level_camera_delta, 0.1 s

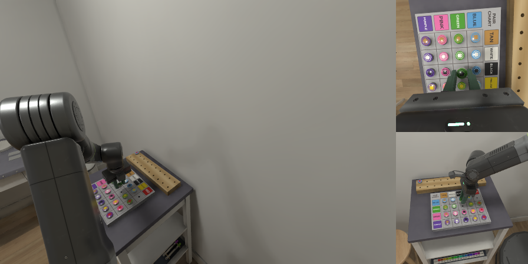R -386 610 570, -17 97 15, 66 0 75, 25. Camera 685, 0 49 87, 100 0 0

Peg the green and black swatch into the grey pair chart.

R500505495500500500475
